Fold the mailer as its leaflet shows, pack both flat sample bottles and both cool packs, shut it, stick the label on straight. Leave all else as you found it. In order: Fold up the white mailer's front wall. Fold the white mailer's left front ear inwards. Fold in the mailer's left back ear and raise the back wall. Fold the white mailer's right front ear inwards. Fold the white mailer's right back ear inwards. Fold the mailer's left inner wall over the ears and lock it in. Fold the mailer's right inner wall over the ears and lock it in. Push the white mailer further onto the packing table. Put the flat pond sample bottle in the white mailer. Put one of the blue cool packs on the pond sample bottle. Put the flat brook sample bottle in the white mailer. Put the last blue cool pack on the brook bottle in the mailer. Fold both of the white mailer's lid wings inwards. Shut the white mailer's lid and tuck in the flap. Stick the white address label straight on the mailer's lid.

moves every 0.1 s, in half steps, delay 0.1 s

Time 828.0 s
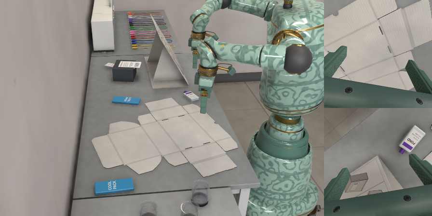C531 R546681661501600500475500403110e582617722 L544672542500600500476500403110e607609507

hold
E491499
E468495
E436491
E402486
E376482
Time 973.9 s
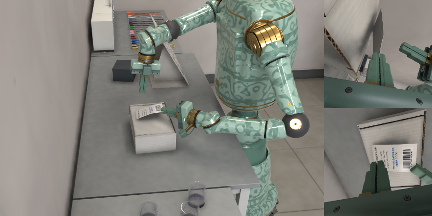C531 R483674567487599490597515519000e512633641 L504688557416509554487401497000e618669507

R498530478 L502518500
R500510492
hold
hold
R496532486 L504498498500498500500
R492564472 L508498496500494500500
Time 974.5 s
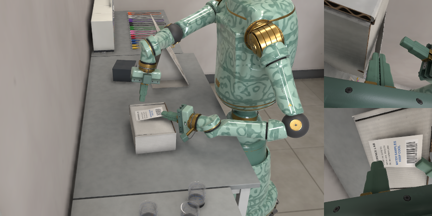C531 R483679563484598488597517517000e515635637 L504691557415509552488401497000e620673512

R496570478
R500556492
R500544500
R500532500
R502516500
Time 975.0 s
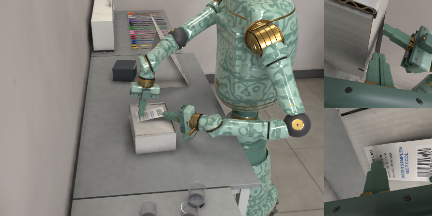C531 R482695559485598488597517517000e520639631 L505691557414509550488401497000e621672512

R502514500 L502500500500500500512
L500496500
L500492500
hold
L504496498
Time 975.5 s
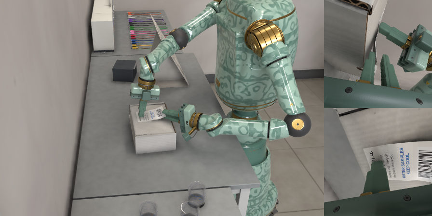C531 R482695559484598489597518517000e521639631 L505690557414509550488401497012e621672511

L526494488
R504510500 L548492473
R514490502 L543486449
R530470504 L523480430
R544478509 L509476422
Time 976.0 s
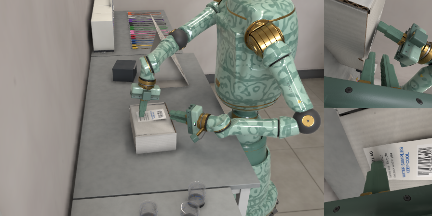C531 R483695559484598489597518517000e520640632 L513689550414510550487401497012e630668512

R550504511 L503474420
R536526506 L495474422500500502500
R512532502 L487472422
R502522500 L483472422
L481472424
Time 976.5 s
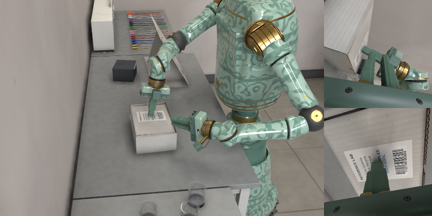C531 R492696561484598488597518517000e519645637 L513682529414509550488401497012e631663507

L477472424
R502510502 L479474430
R512488504 L487482456
R528468506
R542476509
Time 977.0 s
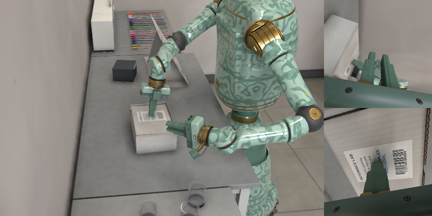C531 R492695561484598489597518517000e519645637 L508675511414509550488401497012e625658500

R548502511e496512516
R532526506
R512534502
R502524500 L500500500
hold
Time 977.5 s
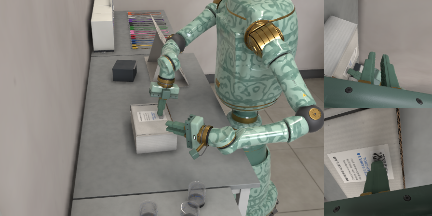C531 R501696563484598488597518517000e519648640 L508675511414509550488401497012e625658500

hold
hold
hold
R502472508 L498496486500500500540
R502430516500500498540 L494490474500500500540
R494406528500500500540 L494486470500500500528
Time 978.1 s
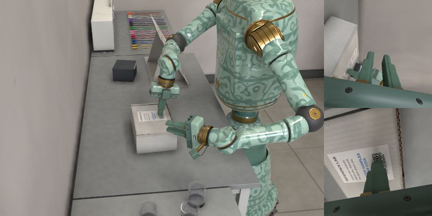C531 R501694563484598489597517517000e518648641 L508675510414509550488401497032e625658500

R486408540500500500540 L494488470
R477414552500500500540 L494488470
R471416556500500500534 L492488470
R469418558 L494488470
R471424556 L496488472
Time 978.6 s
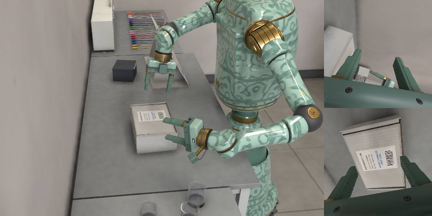C531 R497671574484598488597518517080e509636650 L506672502414509550488401497060e622656497

R484450536 L496492484
hold
L500500500
R500498500
hold
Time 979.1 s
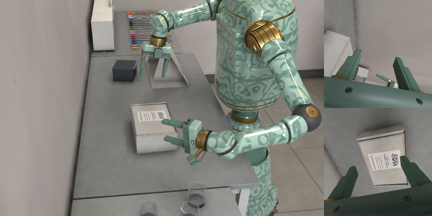C531 R493661581484598488597518517080e505629656 L505670498414509550488401497060e620655495

hold
hold
R500498502
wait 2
R500500500
hold
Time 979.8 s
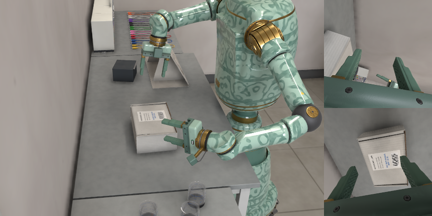C531 R493660582484598488597518517080e504628656 L505670498414509550488401497060e620655495

hold
hold
hold
hold
hold
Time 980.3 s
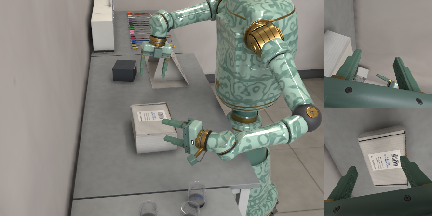C531 R493660582484598488597518517080e504629656 L505670498414509550488401497060e620655495

done
